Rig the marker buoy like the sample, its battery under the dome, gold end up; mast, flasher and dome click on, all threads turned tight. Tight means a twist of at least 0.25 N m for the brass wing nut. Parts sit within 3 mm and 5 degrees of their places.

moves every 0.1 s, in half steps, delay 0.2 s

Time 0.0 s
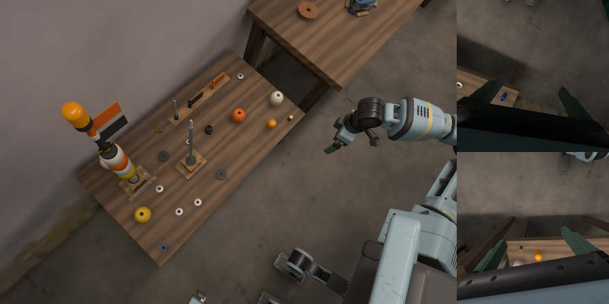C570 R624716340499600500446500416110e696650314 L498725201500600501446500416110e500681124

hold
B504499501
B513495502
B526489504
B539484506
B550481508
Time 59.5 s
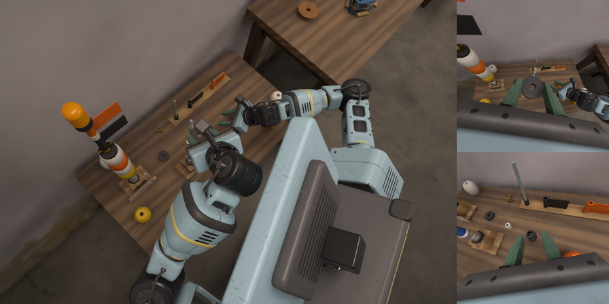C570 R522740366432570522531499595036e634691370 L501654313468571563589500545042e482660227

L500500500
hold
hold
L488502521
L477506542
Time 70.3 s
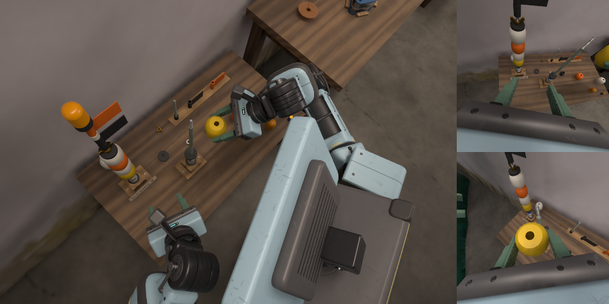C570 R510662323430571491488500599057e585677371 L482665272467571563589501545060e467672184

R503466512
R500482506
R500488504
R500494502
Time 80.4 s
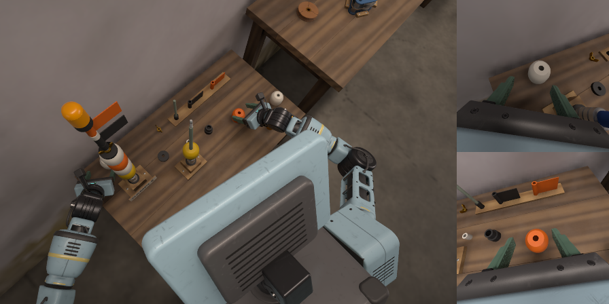C570 R545750380448571548568500573075e639708313 L415750314490571570599500514074e415702196

L502492522500506500500
L501496512500504500500
L502498506
hold
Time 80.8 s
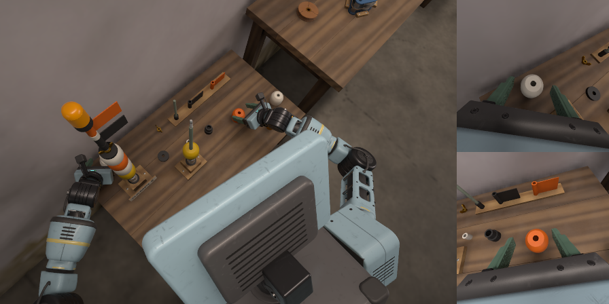C570 R545750380448571548568500573075e638708313 L416748322496571570600500506074e416702206

hold
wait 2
L501512508
L501524514
L501536514
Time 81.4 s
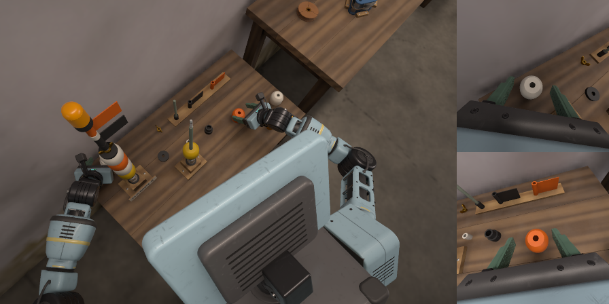C570 R545750380448571548568500573075e639708313 L416748322496571570600500505074e417701206

L501540512502500500500
L501544508
L500542504
L500534502
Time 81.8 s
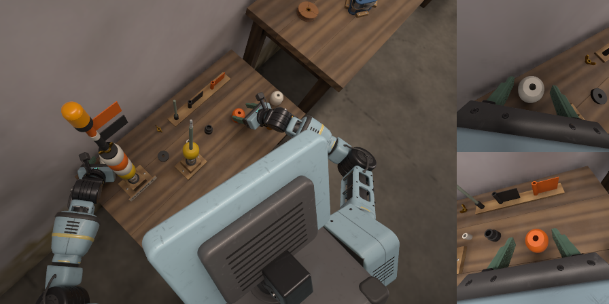C570 R545750380448571548568500573075e639708313 L416754325496571570600500505074e419705210

L500524500
L500512500
L500504500
hold
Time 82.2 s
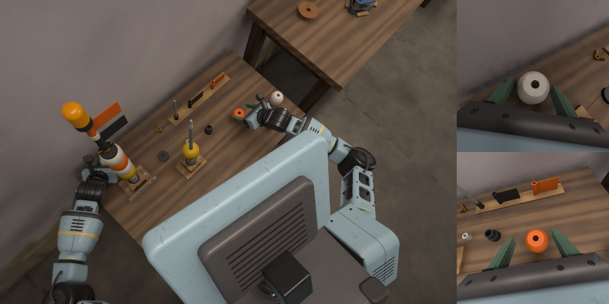C570 R545750380448571548568500573075e639708313 L416762326496570571600500505074e421708211

hold
L500500500500500500480
hold
hold
hold
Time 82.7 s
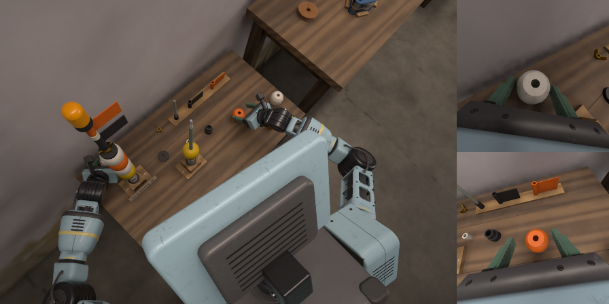C570 R545750380448571548568500573075e639708313 L416763326496570571600500505065e421708211

hold
L500500500500500500496
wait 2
L498474498
L499452488498500498500
L501452454498504498500
L504470416500506500500
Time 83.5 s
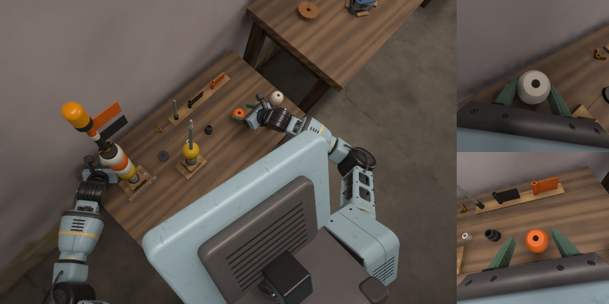C570 R545750380448571548568500573075e639708313 L416762326496570571600500505057e420707211

L503478396500508500500
L508482392500508500500
L510478392500508500500
L514474395500510498500
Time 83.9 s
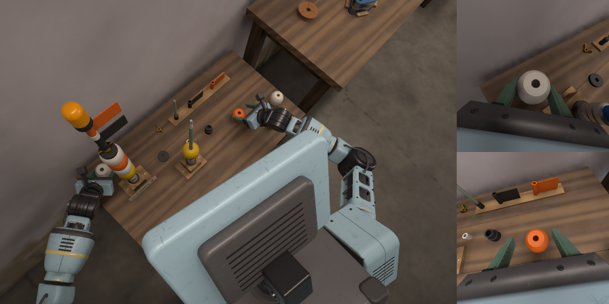C570 R544750380448571548568500573075e639708313 L417753311499571571600500502057e415701195

L517462399500510498500
L523450407500510500500
L531432430500508500500
L537418457
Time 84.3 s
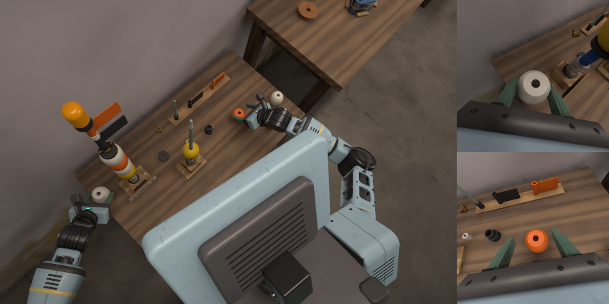C570 R545750380448571548568500573075e639708313 L419747288503571571600500496057e412691174

L543408491
L547406519500502498500
L552410534
L556412536500502500500e488502551
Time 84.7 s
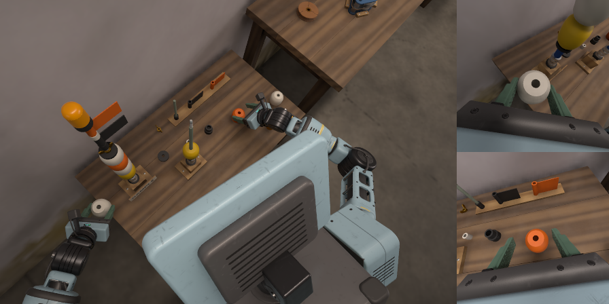C570 R545750380448571548568500573075e639708313 L427731278505571570600500492057e413681163

L562414536e487498563
L564416535e489504569
L566418535e492504582
L566418533
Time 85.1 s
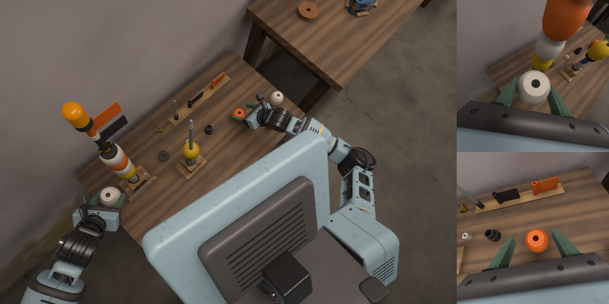C570 R545750380448571548568500573075e638708313 L439712285506571570600500491057e410681173

L568418533500498498500
L570422531
L570422531
L570422531500498500500
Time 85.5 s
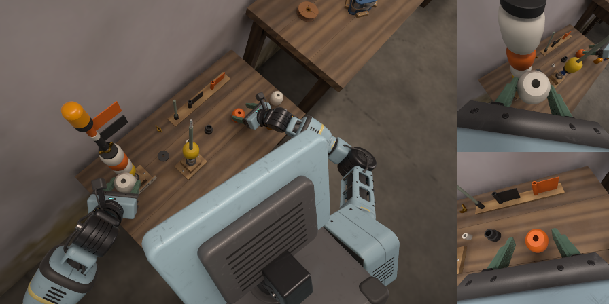C570 R545750380448571548568500573075e638708313 L453694292506571570600500492057e409681192

L572422531
L572422531
L572424529502498500500e538438587
L572424529
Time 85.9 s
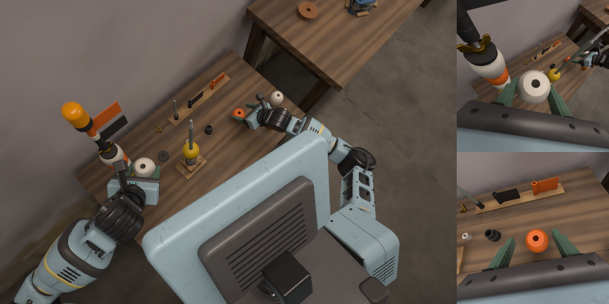C570 R545750380448571548568500573075e638708313 L468677298505571570600499493057e413674214

L574424529
L570428527500500500500
L557442522500498500500
L539460515
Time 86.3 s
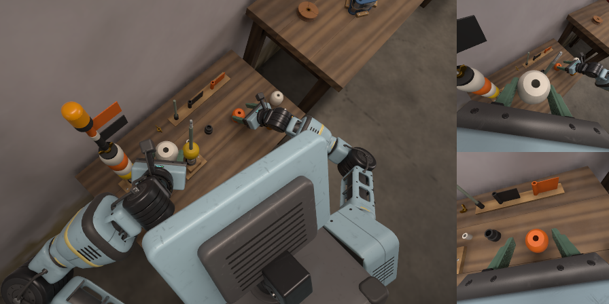C570 R545750380448571548568500573075e639709313 L484661304505571570600500494057e422661232

L521478510
L510488505
L506494502
L506492502
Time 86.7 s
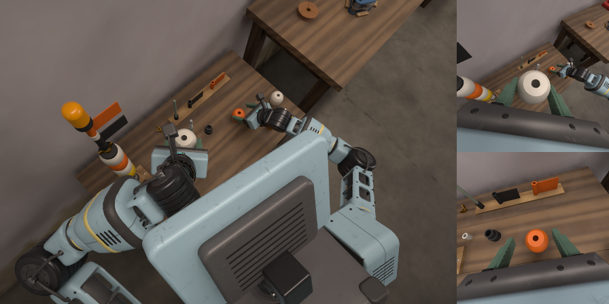C570 R545750380448571548568500573075e639709313 L493652307504571570600500495057e430652240

L508492505
L508492503
hold
hold
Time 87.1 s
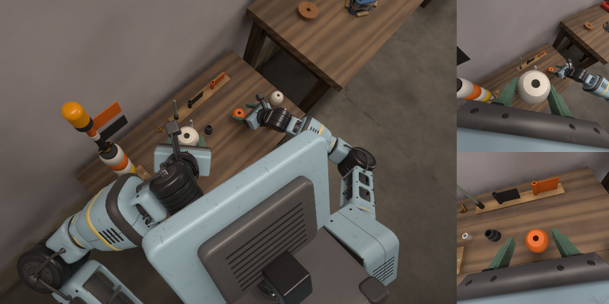C570 R545750380448571548568500573075e639709313 L494650308504571570600500495057e432651242

hold
hold
hold
L500500522
L501502546
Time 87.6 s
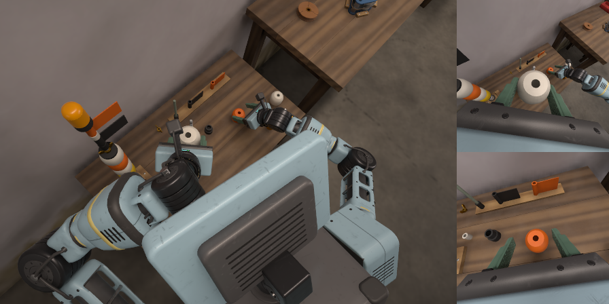C570 R545750380448571548568500573075e639709313 L495650308504571570600500495057e432651242

L504504562
L503506566
L502516558
L501528544
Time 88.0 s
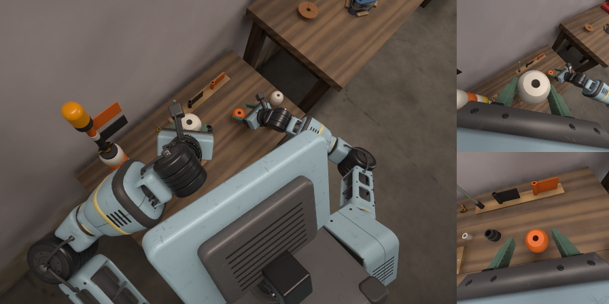C570 R545750380448571548568500573075e639709313 L495650318504571570600500495057e435651245

L500542524
L499550508
L500548500
L500544498
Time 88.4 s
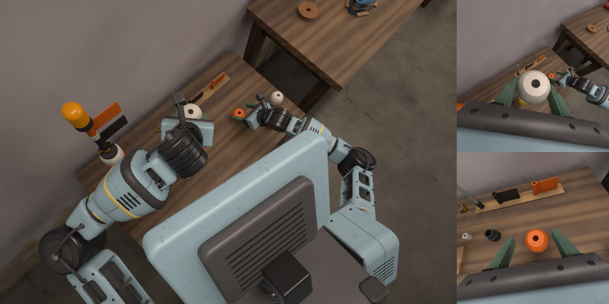C570 R545750380448571548568500573075e639709313 L496657326504571570600500495057e438655249

L500544500
L500548500
L498568500
L500588500
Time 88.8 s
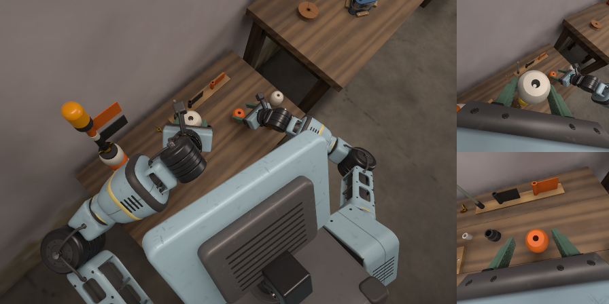C570 R545750380448571548568500573075e639709313 L496667326504571571600499495057e436661248

L500600500
L500602500
L500602500
L500598500
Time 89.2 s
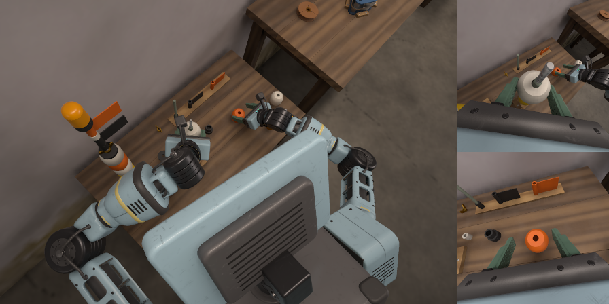C570 R545750380448571548568500573075e639709313 L495686326504571571600499495057e433671247

L500582500e495538488
L500560500
L500542500
L500530500500500500515
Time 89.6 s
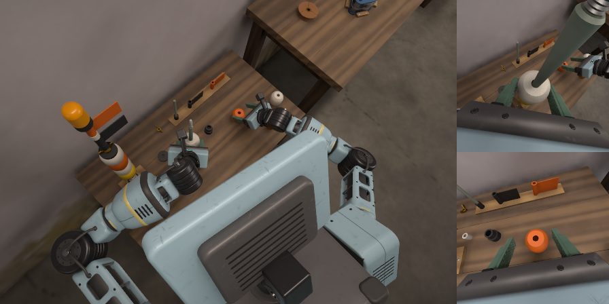C570 R545750380448571548568500573075e639708313 L495705327504571571600499495057e432682244

L498516500
hold
L500500500
hold
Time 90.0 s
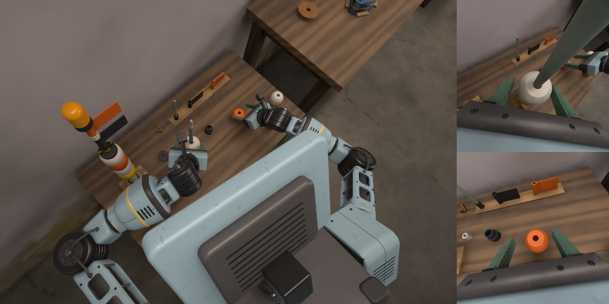C570 R545750380448571548568500573075e638708313 L495710327504571571600499495072e431686243

hold
R498512506
R495526510
R495536510
R496540506
R498542504
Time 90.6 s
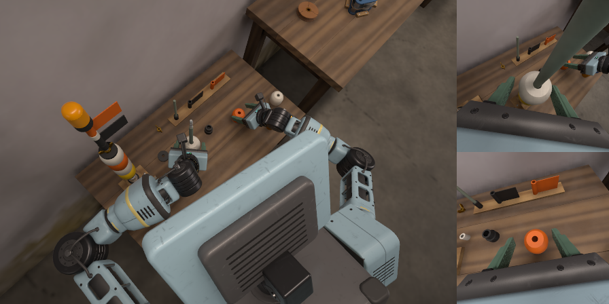C570 R544752381448571548568500573075e637709313 L495710327504571571600499495072e431686243

R498540504
R498532502
R498524500
R498512500
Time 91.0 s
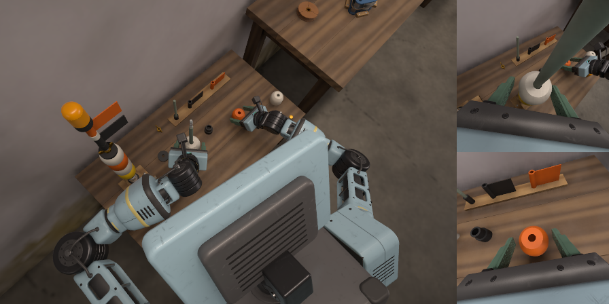C570 R543761382448571548568500573075e635713313 L495710327504571571600499495072e431686243

R500504502
hold
hold
R500498500500500500479
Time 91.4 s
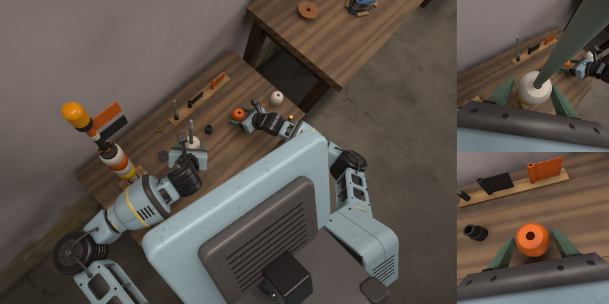C570 R543764383448571548568500573075e634714312 L495710327504571571600499495072e431686243

hold
R500500500
hold
hold
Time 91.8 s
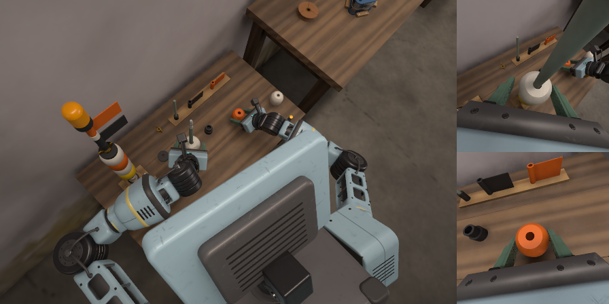C570 R543764383448571548568500573057e634714312 L495710327504571571600499495072e431686243

R500500500500500500496
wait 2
R500474498500502498500 L500490476
R500446496500500498500 L495480452
R499418486500496500500 L479484428
R498406472500492500500 L462502421
R495400462500488500500 L443532432498502500500
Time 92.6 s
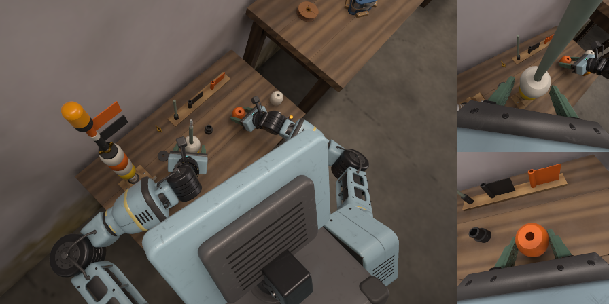C570 R543759382449571548568499573057e635712313 L495708322504571571600499495072e429685241

R493400457500486500500 L429558451498502500490
R491402455498488500500 L424576467500502502500
R489402453498490500500 L427580483
R487404451500490500500 L441582514500488502500
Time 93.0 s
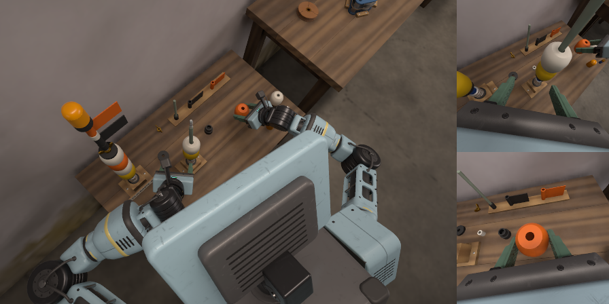C570 R542738375445571545562499578057e640703315 L483714308505571570600499494064e419688224

R485404451500490500500 L459582547500474500500
R483408451500492500500 L481578571500470500500
R482408449 L490576580500472502500
R480408446 L492576578500480502500
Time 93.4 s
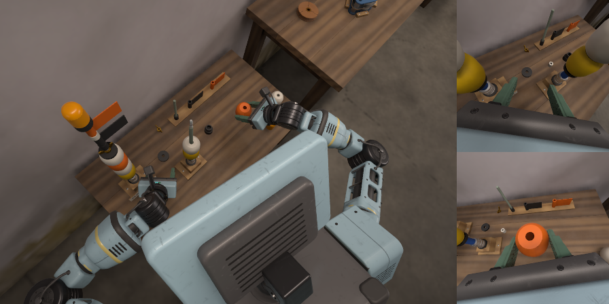C570 R540719365442571541557499582057e642696317 L472728309500571571600500500062e418696216

R478410444 L491576570500488500500
R476410444 L492564552500494500500
R474410444 L493546536500496500500
R472414442 L497528520
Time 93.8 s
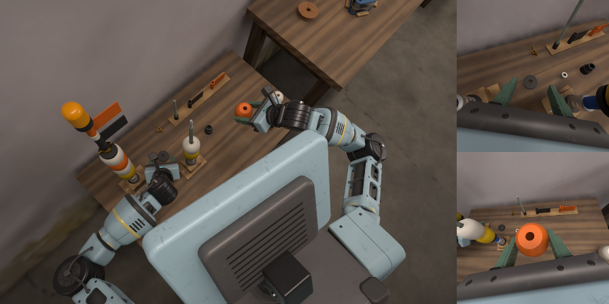C570 R535697353441571539555500583057e637690321 L468747326488571569599500517062e427705228

R470416440 L497516512
R466416439
R464418439
R458420441
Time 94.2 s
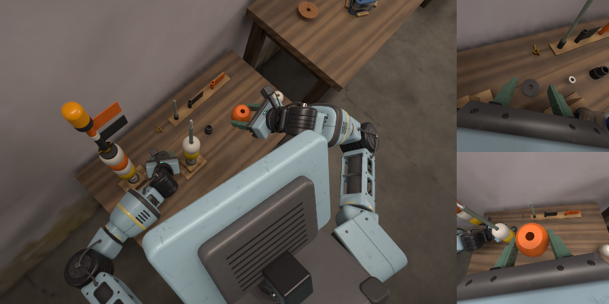C570 R529678340441571539555500583057e625682327 L467754332486571569598500519062e431708231

R452424440
R446432440e428418501
R444440444e436416493
R453456457e453432491
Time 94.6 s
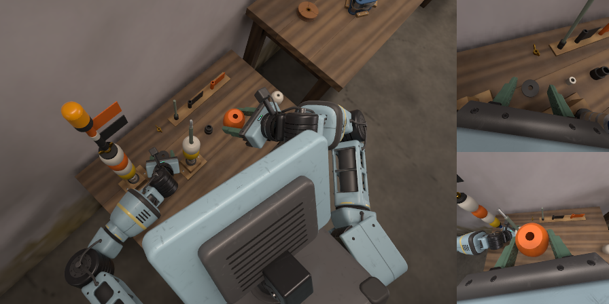C570 R521661327441571539555500584057e608669331 L467755332486571569598500519062e431708231

R464474471e473452490
R477486484e484470493
R487492491
R494496496
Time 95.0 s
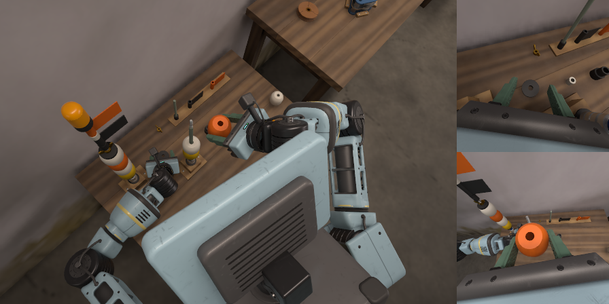C570 R510651317441571539555500583057e598655329 L467754332486571569598500519062e431708231

hold
hold
hold
hold
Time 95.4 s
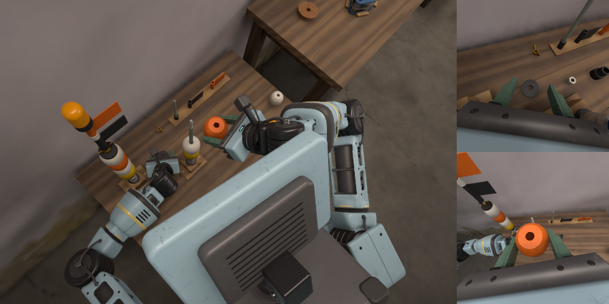C570 R509650316441571539555500584057e596653329 L467755332486571569598500519062e431708231

R481500515
R458502529
R443504538
R439504540
R452518533
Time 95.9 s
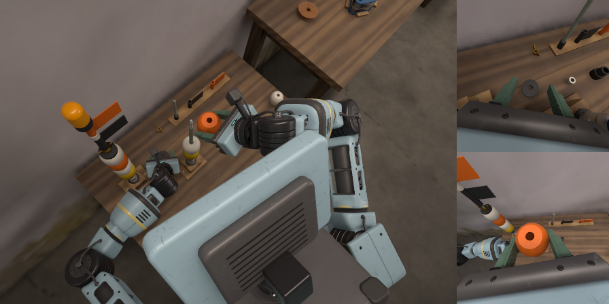C570 R504651319441571538555500584057e594653328 L467754332486571569598500519062e431708231

R466534522
R483548511
R494554504
R500550500
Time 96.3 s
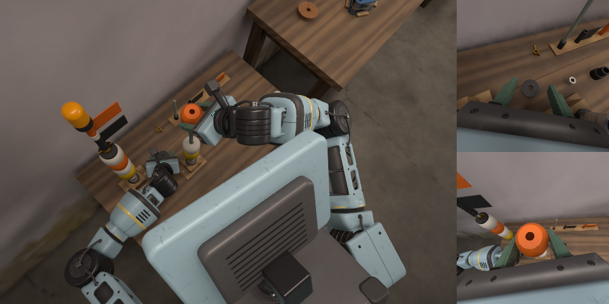C570 R494656326441571539555500584057e588656328 L467754332486571569598500519062e431708231

R502546500
R500556500
R500568500
R500588500
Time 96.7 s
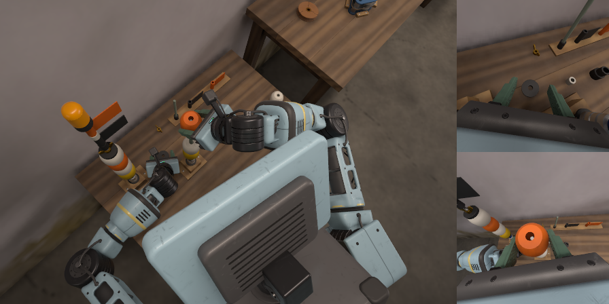C570 R493667327441571539555500583057e589662329 L467754332486571569598500519062e431708231

R500600500
R500592500
R500574500
R500552500
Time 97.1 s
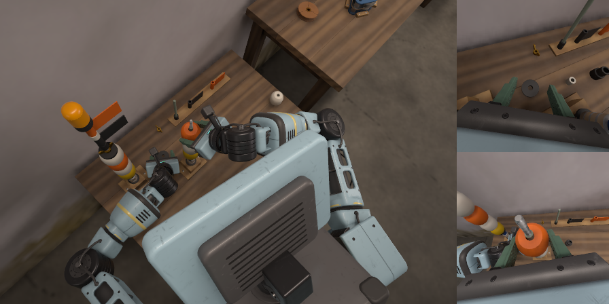C570 R493686327441571539555500583057e592673330 L467754332486571569598500519062e431708231

R500534500500498500515
R500516500
R500506500500500500500
hold
